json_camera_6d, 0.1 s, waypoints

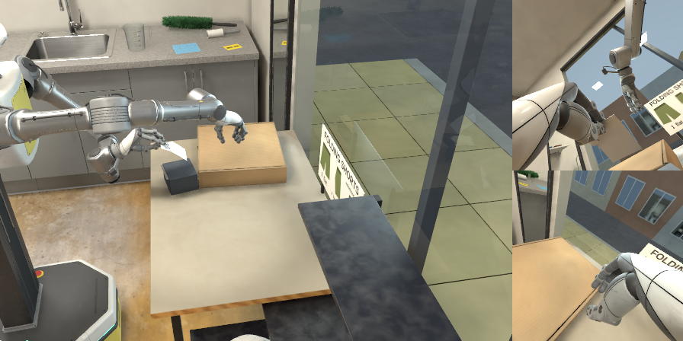R -98 -118 1779, -5 70 71, 90 -27 34, 32, tips 15 26 134, 25 75 136, 7 75 135, -12 76 131. L -353 -102 1824, 93 10 36, -28 83 48, 0, tips 18 -45 133, 26 -55 136, 7 -57 135, -11 -49 130. Base. Camera 1139, 0 -82 -57
{"right": {"position": [-0.098, -0.118, 1.779], "rotation": [-0.431, -0.657, 0.619, 0.901, -0.275, 0.335], "gripper": 0.032, "thumb": [0.015, 0.026, 0.134], "index": [0.025, 0.075, 0.136], "middle": [0.007, 0.075, 0.135], "ring": [-0.012, 0.076, 0.131]}, "left": {"position": [-0.353, -0.102, 1.824], "rotation": [0.257, 0.545, -0.798, -0.277, 0.832, 0.480], "gripper": 0.000, "thumb": [0.018, -0.045, 0.133], "index": [0.026, -0.055, 0.136], "middle": [0.007, -0.057, 0.135], "ring": [-0.011, -0.049, 0.130]}, "base": [0.000, 0.000, 0.000]}

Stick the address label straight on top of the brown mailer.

{"right": {"position": [-0.098, -0.119, 1.778], "rotation": [-0.432, -0.655, 0.620, 0.901, -0.281, 0.331], "gripper": 0.033, "thumb": [0.015, 0.026, 0.134], "index": [0.025, 0.075, 0.136], "middle": [0.007, 0.076, 0.135], "ring": [-0.012, 0.076, 0.131]}, "left": {"position": [-0.344, -0.129, 1.834], "rotation": [0.192, 0.554, -0.810, -0.332, 0.813, 0.478], "gripper": 0.000, "thumb": [0.018, -0.072, 0.120], "index": [0.020, -0.036, 0.127], "middle": [0.006, -0.048, 0.130], "ring": [-0.011, -0.048, 0.130]}, "base": [0.000, 0.000, 0.000]}
